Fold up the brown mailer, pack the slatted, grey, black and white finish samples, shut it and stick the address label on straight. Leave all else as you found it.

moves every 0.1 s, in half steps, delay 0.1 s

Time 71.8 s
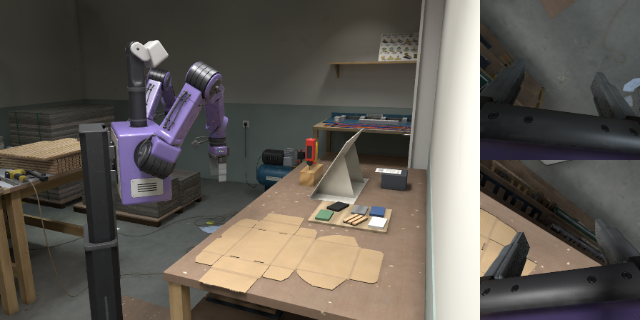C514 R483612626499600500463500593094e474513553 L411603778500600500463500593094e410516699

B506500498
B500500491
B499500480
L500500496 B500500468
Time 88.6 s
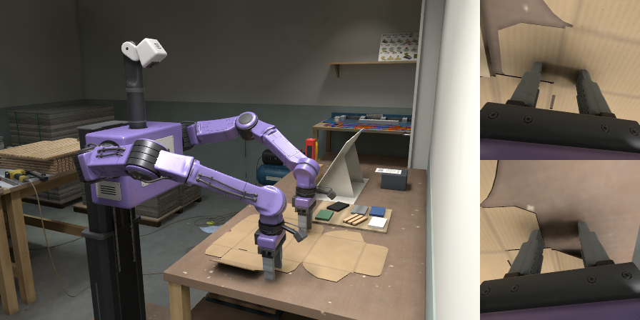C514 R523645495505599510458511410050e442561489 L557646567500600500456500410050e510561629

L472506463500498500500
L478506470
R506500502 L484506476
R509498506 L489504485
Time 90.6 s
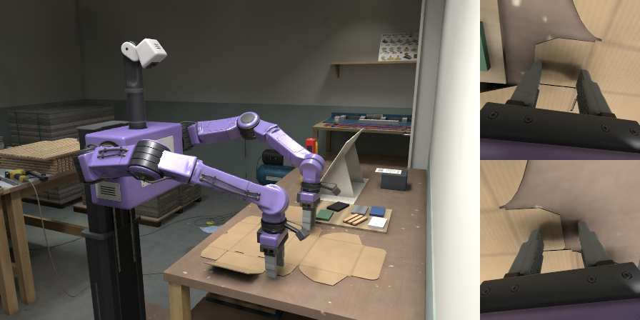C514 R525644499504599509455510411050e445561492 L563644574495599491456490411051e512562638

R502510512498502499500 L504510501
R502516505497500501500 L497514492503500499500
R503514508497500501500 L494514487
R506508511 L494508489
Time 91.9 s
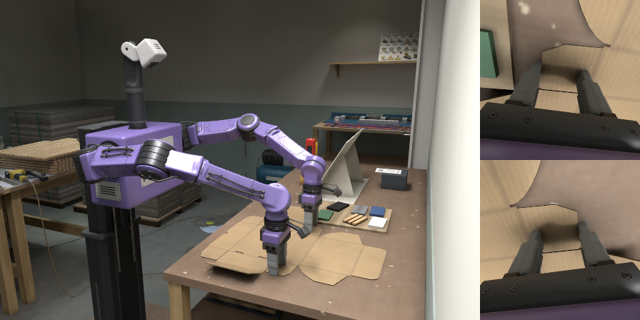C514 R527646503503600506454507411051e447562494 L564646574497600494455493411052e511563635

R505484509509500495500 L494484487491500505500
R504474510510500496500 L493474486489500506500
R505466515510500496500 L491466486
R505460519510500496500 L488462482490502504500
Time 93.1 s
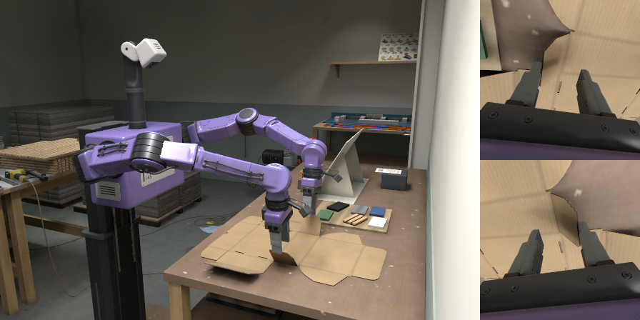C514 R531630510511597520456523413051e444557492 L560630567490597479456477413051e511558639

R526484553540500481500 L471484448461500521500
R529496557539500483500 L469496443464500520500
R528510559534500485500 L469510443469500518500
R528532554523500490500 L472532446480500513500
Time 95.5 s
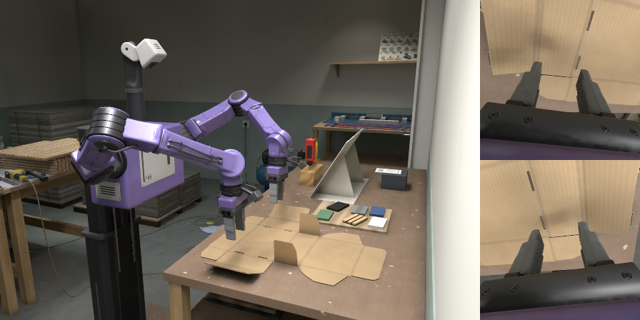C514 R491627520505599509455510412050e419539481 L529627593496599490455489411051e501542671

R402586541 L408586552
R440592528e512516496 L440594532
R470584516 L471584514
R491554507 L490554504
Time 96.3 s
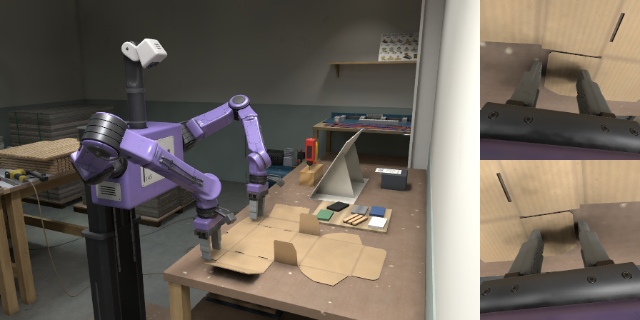C514 R478645526505599509454510412050e420542479 L516645600495599490455489411051e502547676

R502508501499500502500 L500508496503502499500
R504516501497500501500 L499516491504502500500
R504514506 L496514488
R505508509 L495508485
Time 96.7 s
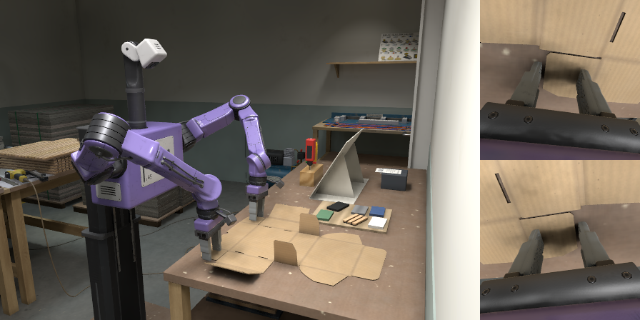C514 R478646526504600508454509411051e422543480 L516646599496600492454491411051e503547673

R506504513 L493504486500500500500
R507502514 L494504487
L496502490
R506498511 L496500490
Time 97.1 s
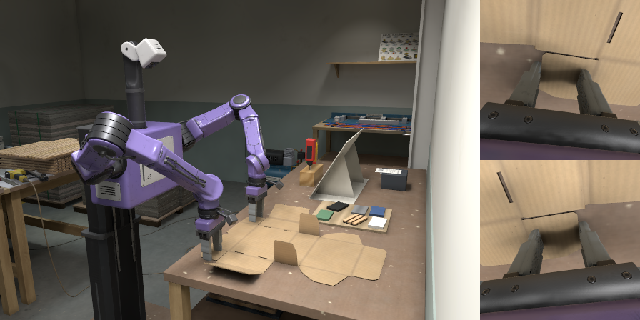C514 R479646527503600506454507411052e423543481 L515646598497600494455493411052e503547671

R506492511507500498500 L496492490492500503500
R506484511510500496500 L496484490490502504500
R506472511511500494500 L494474489489502506500
R506466513511498494500 L492466488490502504500
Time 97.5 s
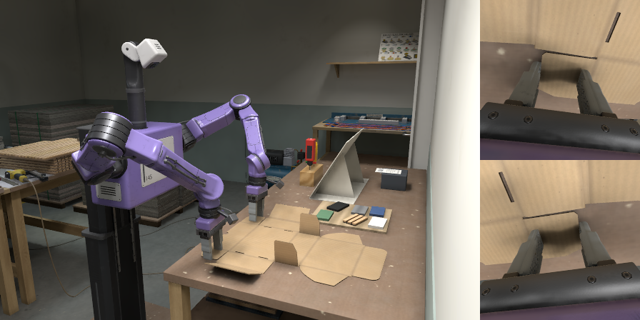C514 R479644527504600508454509412052e422542480 L516644598496600492455491411053e503547673

R508462518511498494500 L489462485490500504500
R509460521 L488460480490500504500
R512460524511500494500 L488462476489500506500
R513464527 L485464473489500506500
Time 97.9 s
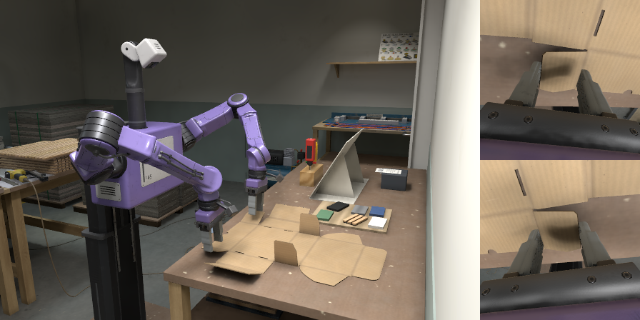C514 R480637529506599511455513412052e418541479 L515637596494599489455487412052e501545675

R515470527511500494500 L485470473489502506500
R514474529511500494500 L483474472489502506500
R515476532519500490500 L484478470481500510500
R519476538527500487500 L482476465473500513500
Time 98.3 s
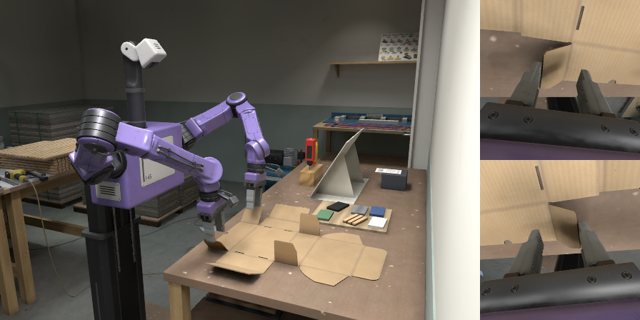C514 R482631533509598516455519413051e417540479 L512631592491598483455481413051e500545677

R523478546536500484500 L476480456465500518500
R527484552540500481500 L471484448461500521500
R527494556540500481500 L471494443461500521500
R529510557534500484500 L471510443467500519500
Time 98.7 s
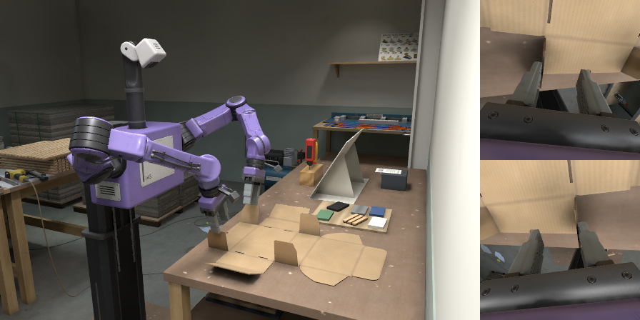C514 R486626540519592535458540418050e413546474 L508626584482592464458460419050e500550681

R528530554523500490500 L471530448478500513500
R526550549 L475550454488500508500
R523558539 L484556459
R515554527 L488554471
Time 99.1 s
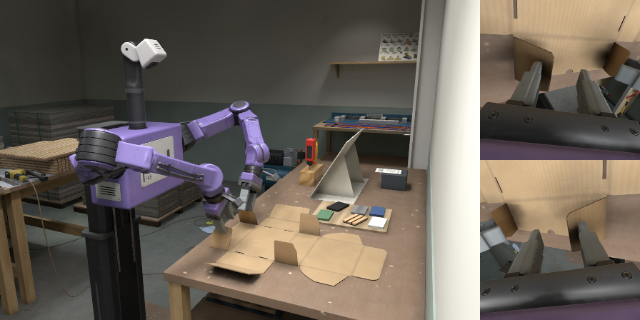C514 R491633549522587544460549423050e420551475 L504633576477587456460451423051e504554677

R506550517498500499500 L488548482503500499500
R503542510495500502500 L491542490506500496500
R502532505490500503500 L498532495509500495500
R500518500489500506500 L501518503511500494500e504480474
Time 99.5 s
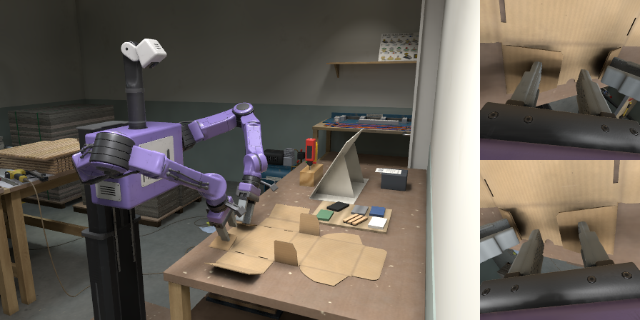C514 R491640551521588542460547421050e426553478 L503640573478588459459453422050e506555671

R490478481484500509500 L510478519516500493500e490462492
R480438458479500511500 L520438542521500489500
R465406430469500513500 L535408570530500484500
R455400418462504519500e442414516 L545400582538496481540
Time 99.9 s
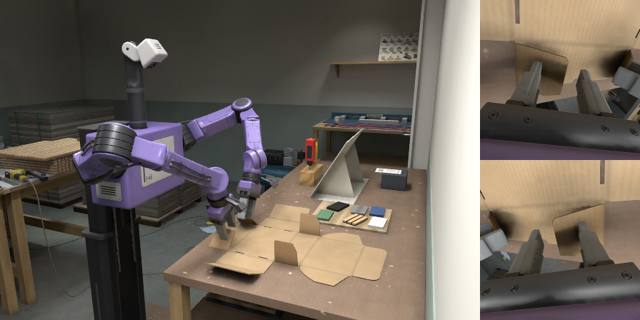C514 R489633545516594531457535417050e423545479 L506633579484594469457465417051e503547672

R466426446468526522500 L548426547538474485540
R487460490477552521500 L547462491535446492535
R505488530483580521500 L551492441534418496500
R514500546485596522500 L558504413531400497500
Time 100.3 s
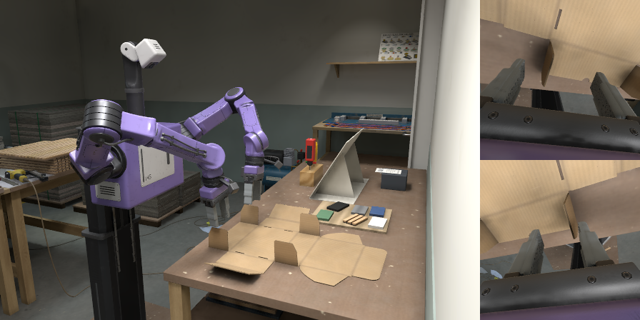C514 R485623541509599512434515427050e421534486 L514624582495599488479487403094e500537664

R512508556486608518500 L566514404527390498500
R509514559488612515500e560472588 L571524401520384499500
R504530560491614505500e553480583 L581536403511382500500
R504546555496612500500e547488577 L588546403503384499500
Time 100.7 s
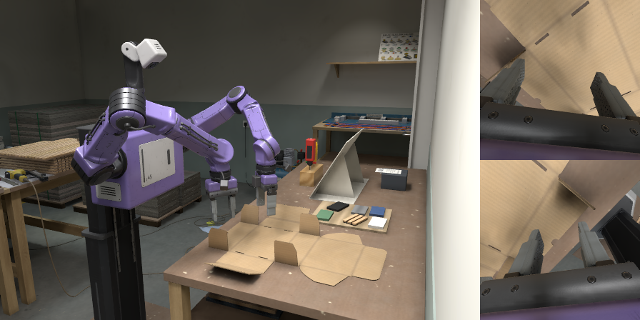C514 R487626551503600501402503482050e432528501 L526627565499600501545501411094e503538637

R504570549498608493500e547502572 L587562410499392497500
R503584542499598491500 L577574421499406497500
R502586529499570491500 L553580448499436497500
R500574515500540494500 L527574474
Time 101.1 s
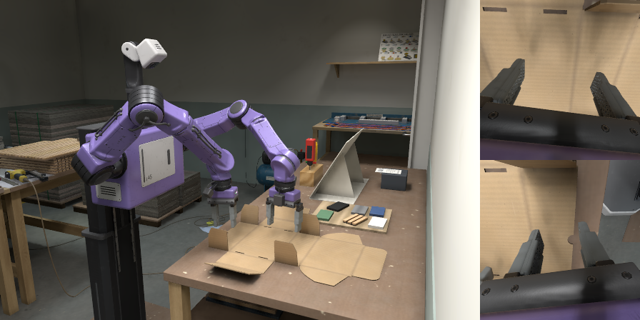C514 R488637558506600497407507535050e438529511 L538637552499600501584501446094e504549623

R500548506 L511550494498488499500
hold
hold
R500500500 L500500500
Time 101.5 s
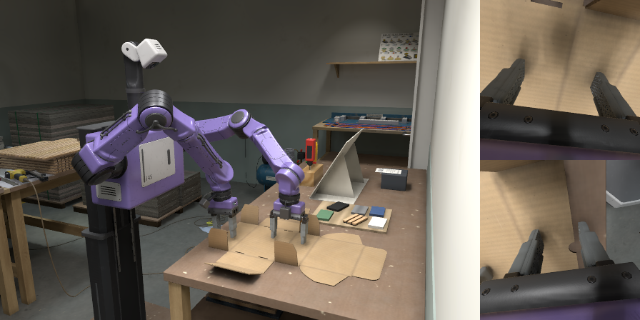C514 R488645559508600496411509546050e443532516 L541645550499600501589501455094e504557617

hold
L500502500
R503506497 L500516500
R505510493 L501530498498500499500
R508510490 L501528498
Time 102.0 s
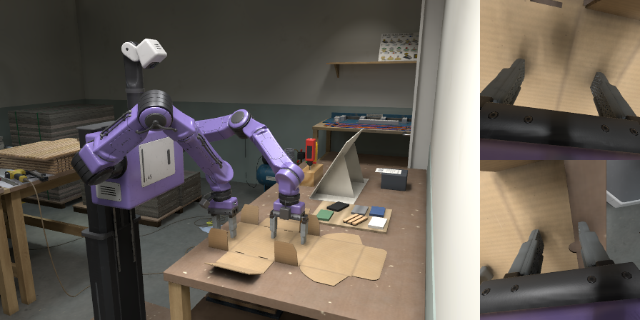C514 R488646559508600496411509545050e444533516 L541646550500600500589500455094e504557617

R513508490 L498526499500500500500
R517504490
R519502490
R516498493
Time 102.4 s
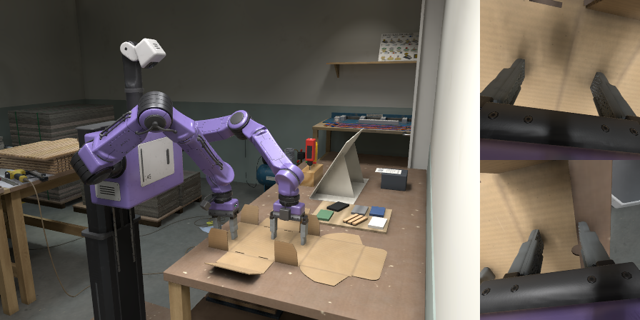C514 R489646558507600496411508545051e444534515 L541646550500600500589500455094e504558617

R511494494
R505494498
R497496501
R497502501
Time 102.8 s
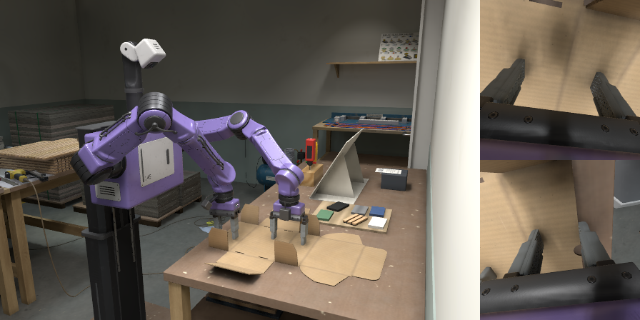C514 R489646558507600496411508545050e444533515 L541646550500600500589500455094e504558617

R500508500
R508508497
R514504493
R516494493499500497500
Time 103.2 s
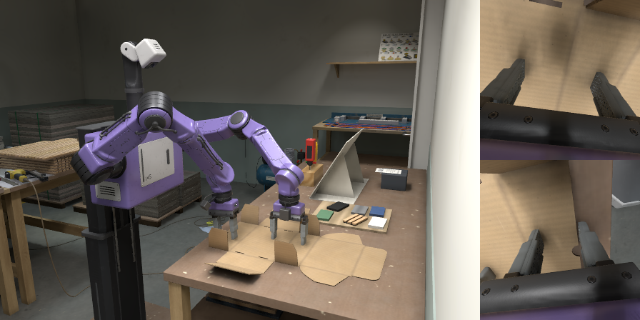C514 R489646558508600496411509545050e444534515 L541646550500600500589500455094e504558617

R514486493498500495500
R514472493497500492500
R516464491497500492500
R519458490497500492500
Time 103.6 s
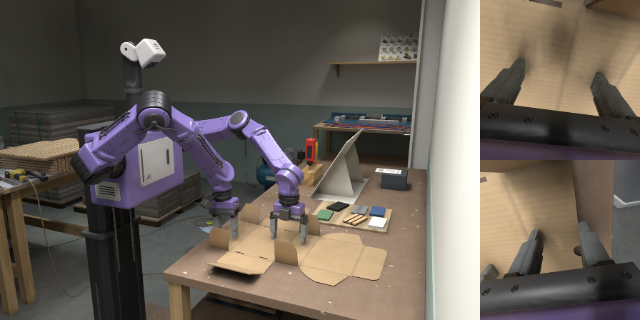C514 R489644557509599495411510545051e443532515 L541646550500600500589500455094e504558617

R523456490497500492500
R527458487497500492500
R529460486497500492500 L498526499
R532464485497500492500e483480504
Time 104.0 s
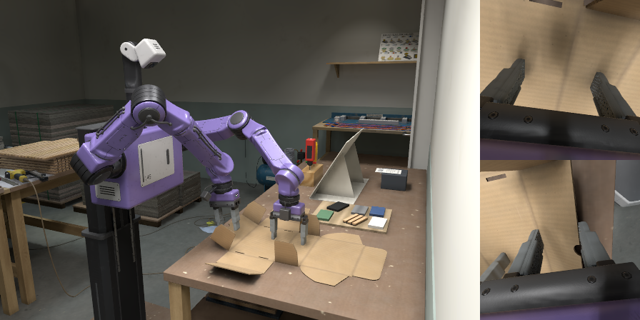C514 R491636556513599493412515545051e439528514 L541646550500600500589500455094e504558617

R534468484
R537476482502500501500
R540486481506500511500
R538502481511500521500
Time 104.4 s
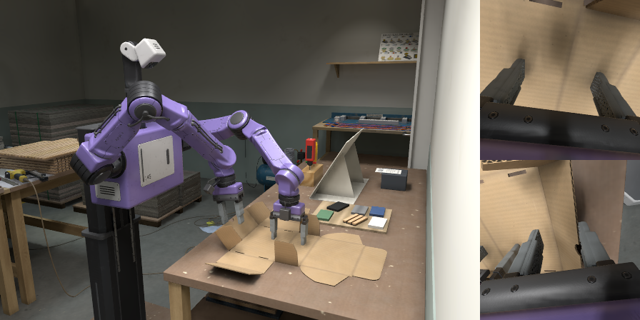C514 R496631554514599493412516544051e438527513 L541646550500600500589500455094e504558617

R533516483513500527494
R524520488511500521500
R514514493506500511494
hold
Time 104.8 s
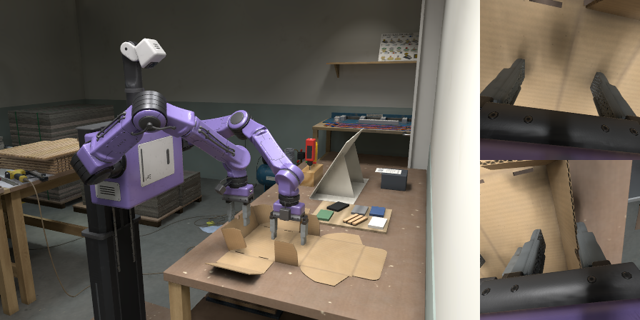C514 R500632552500600500411500545040e443534510 L541646550500600500589500455094e504558617

R506504496500500500494
hold
R506502496500500500494
hold
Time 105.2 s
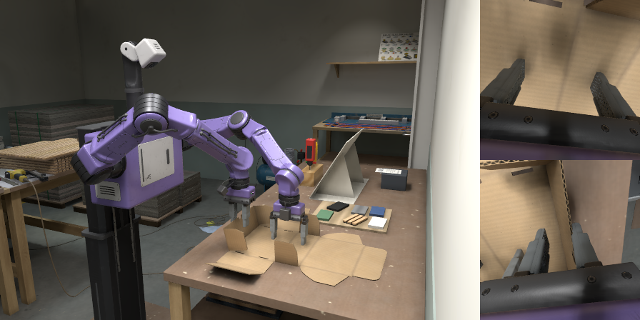C514 R500632552500600500411500545028e443534510 L541646550500600500589500455094e504558617

R506502496500500500494
hold
R506504496500500500494
hold
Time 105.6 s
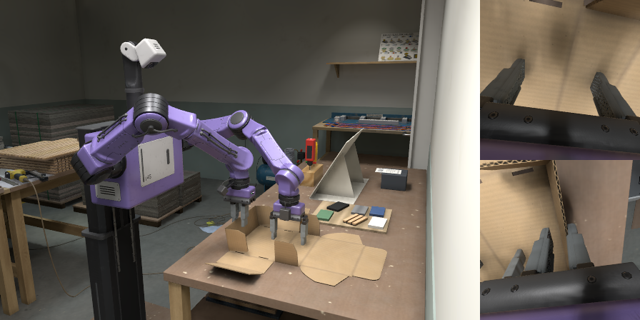C514 R500632552500600500411500545017e443534510 L541646550500600500589500455094e504558617

R505504498500500500494
hold
R505504498500500500497
hold
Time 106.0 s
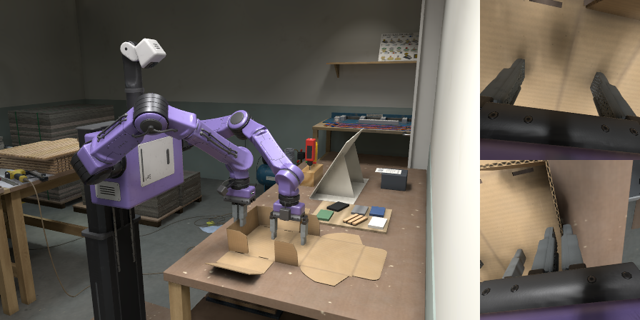C514 R500632552500600500411500545007e443534510 L541646550500600500589500455094e504558617

R505502498502500501497
hold
hold
hold
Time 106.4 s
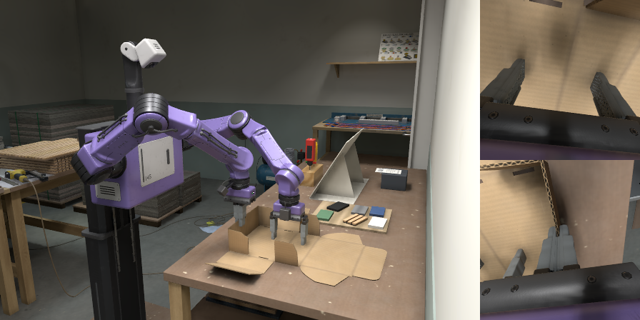C514 R500632552500600500411500545003e443534510 L541646550500600500589500455094e504558617

R503502497502500501497
L501522498
R503506497 L503504497
R503510499502500501504 L512484498
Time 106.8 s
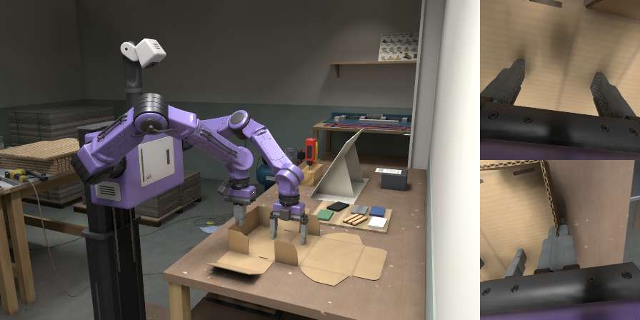C514 R500632552500600500411500545002e442534510 L541646550500600500589500455094e504558617

R503510499 L541464499
R503510499500500500500 L572450509
L585464536
L583484563
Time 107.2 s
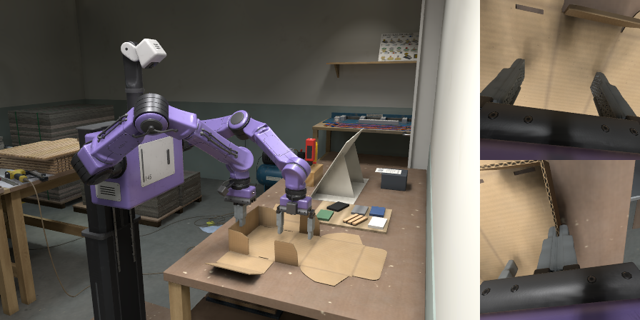C514 R501632552500600500411501545002e443534510 L550639551500600500589500455094e504559617

L566500573
L544506567e513490537
L517504545
L497502525
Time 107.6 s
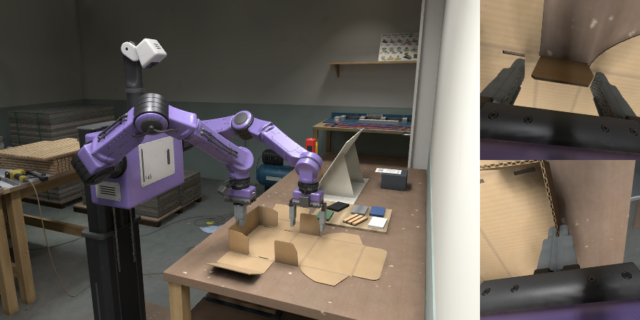C514 R501632552500600500411500545002e442534510 L559640562500600500589500454094e507559622

L489496513
L488492508
L488480508
L482476508
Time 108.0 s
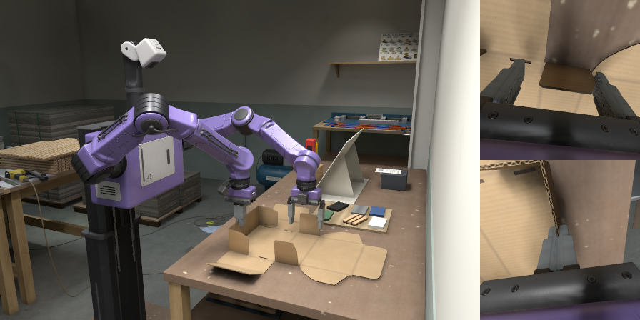C514 R501632552500600500411500545002e443534510 L557638565501600499589499455094e507554626

L474468511
L469468513
L463470518
L458474520
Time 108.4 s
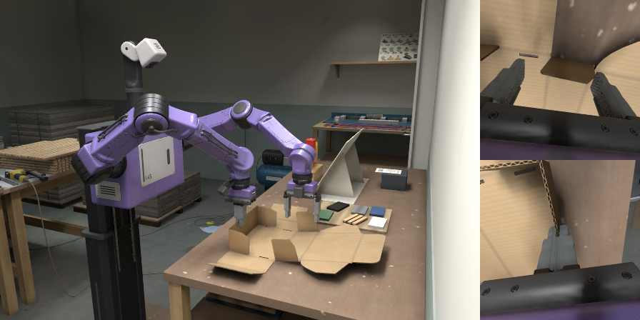C514 R500632552500600500410500543003e443534509 L553632567502600499589498454094e506548631

L453480522
L450486523
L450494523
L450500523
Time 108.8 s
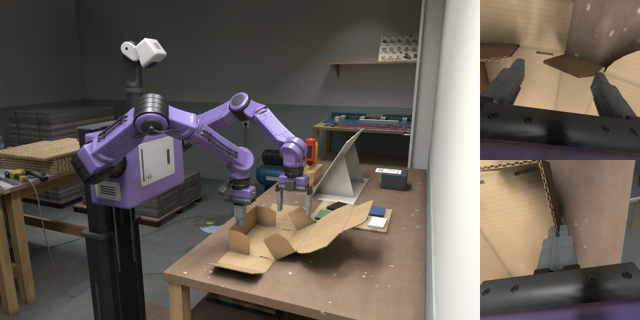C514 R500632552500600500410500543002e443534509 L546627570503600499589497454094e504541637

L452508524
L452514524
L454522523
L459528522
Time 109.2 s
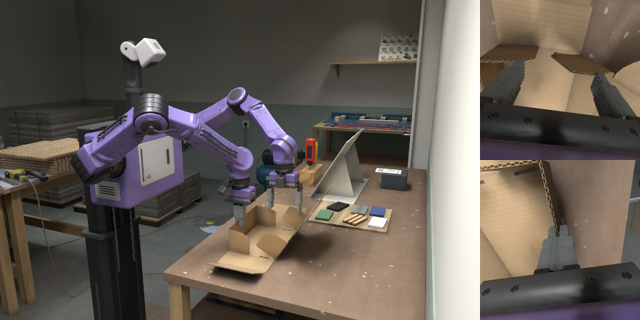C514 R500632552500600500410500543002e443534509 L538626574504600498589496454094e503537643

L472532517
L482534512505500509494
hold
L500530504503500510494
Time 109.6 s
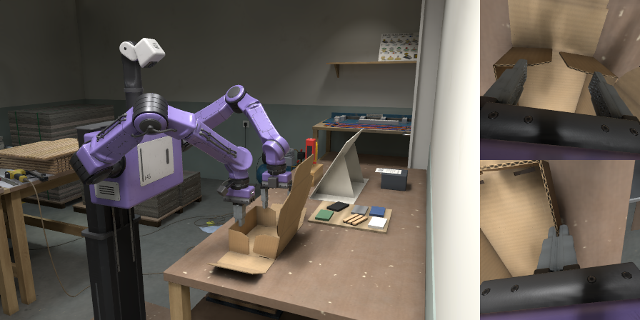C514 R500632552501600500410501543002e443534510 L534627576504600499589495454088e502536645

hold
L506526500502500507497
hold
hold
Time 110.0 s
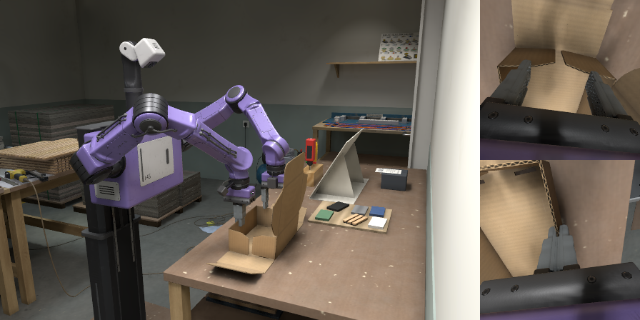C514 R500632552501600500410501543002e443534510 L533628576503600499589497454078e502536645

R505510498499506502517
hold
hold
R508504497502502501500
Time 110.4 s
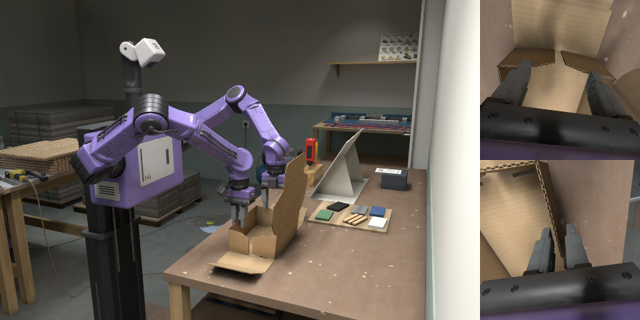C514 R500633552500600499411500545019e443535510 L534628576503600499589497454078e502536645

R508500497
R507490498
R507472498
R506446496500498500500
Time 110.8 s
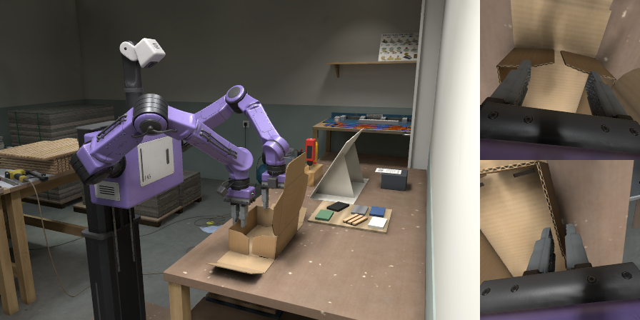C514 R500632552500600500411500545019e443535509 L534628576503600499589497455078e502536645

R505428487500492500488
R501434449500468500500
R498456402500438500500
R494484364500416500500
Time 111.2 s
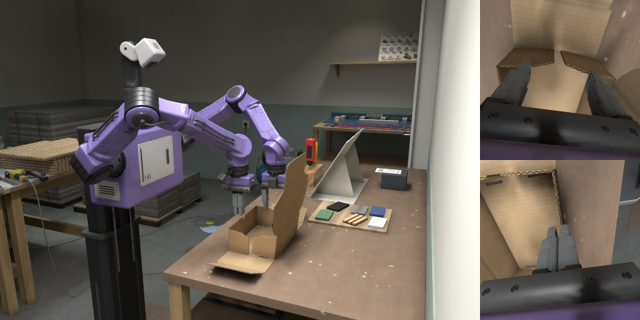C514 R499620545501600500405501530005e435530504 L534628576503600499589497454078e502536645

R492500346500404500500
R491510344500400500500
R489516343500398500500e439524426
R490516341500398500500
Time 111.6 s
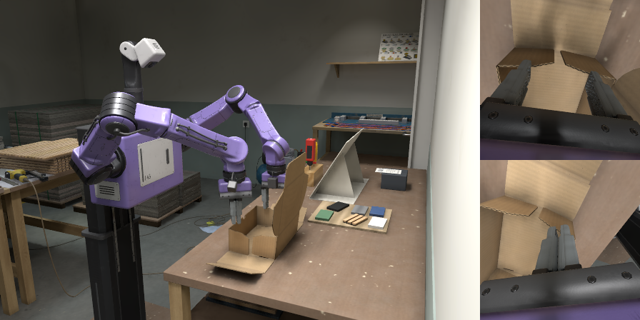C514 R496620519502600502404502473005e425533489 L534628576503600499589497455078e502536645

R490516341501398498500
R490516341499398497500
R491526348499402497500
R495558382500422500500
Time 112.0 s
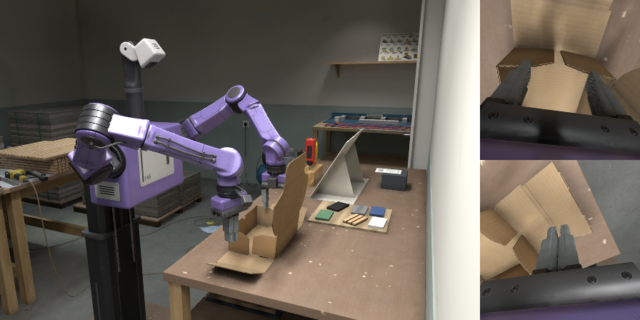C514 R493622492502600503437504423005e415539479 L534628576503600499589497455078e502536645

R499594420500446500500
R503610460502472501500
R507598483501488498500 L506526500502500507500
R508564497
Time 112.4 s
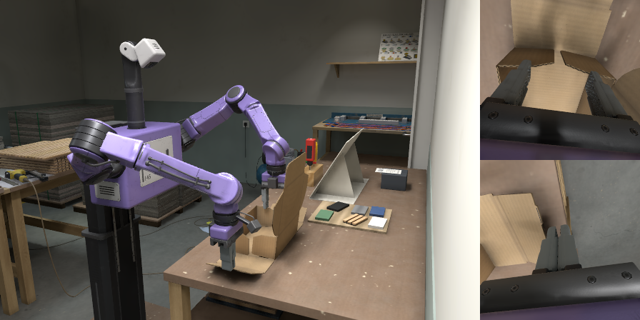C514 R492638482502600505457505410005e416548475 L534628576503600499589497455078e502536645

R506532500
R506512500
hold
hold
